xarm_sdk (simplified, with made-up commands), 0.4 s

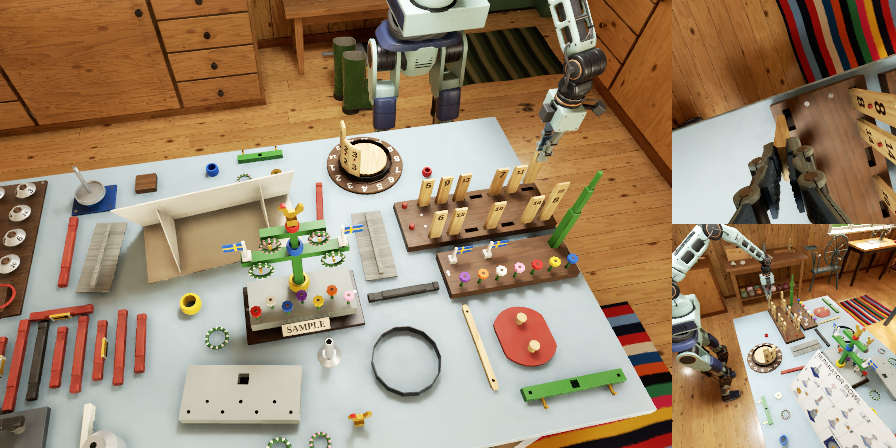R 600 151 140, 1 0 -100, 100 -8 1, 9. Base. Camera 1403 -585 1108, -57 12 -81, 20 98 0
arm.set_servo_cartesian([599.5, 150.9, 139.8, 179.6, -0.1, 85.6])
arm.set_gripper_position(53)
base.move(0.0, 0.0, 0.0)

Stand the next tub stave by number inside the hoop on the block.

arm.set_servo_cartesian([551.2, 118.0, 150.6, 179.7, -0.1, 57.3])
arm.set_gripper_position(0)
base.move(-0.1, 0.0, 0.0)
